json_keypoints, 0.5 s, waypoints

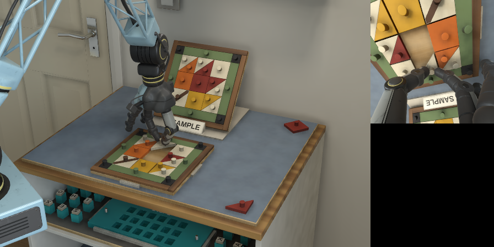R 626 147 57, 9 2 -100, -17 99 0, 9, tips 0 -18 176, 30 109 168, 0 15 178, -30 110 169. Base. Camera -130 -1101 864, 49 73 -47, 82 -57 -2
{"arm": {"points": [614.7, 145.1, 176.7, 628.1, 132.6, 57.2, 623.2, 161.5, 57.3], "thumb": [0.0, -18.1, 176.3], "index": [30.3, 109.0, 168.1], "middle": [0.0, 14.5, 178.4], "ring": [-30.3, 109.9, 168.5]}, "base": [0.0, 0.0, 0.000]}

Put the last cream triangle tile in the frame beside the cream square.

{"arm": {"points": [614.4, 144.6, 173.9, 627.9, 137.0, 54.5, 624.7, 156.8, 54.5], "thumb": [0.0, -13.5, 174.8], "index": [30.3, 109.1, 168.1], "middle": [0.0, 8.6, 176.7], "ring": [-30.3, 109.0, 168.5]}, "base": [0.2, 0.0, 0.001]}
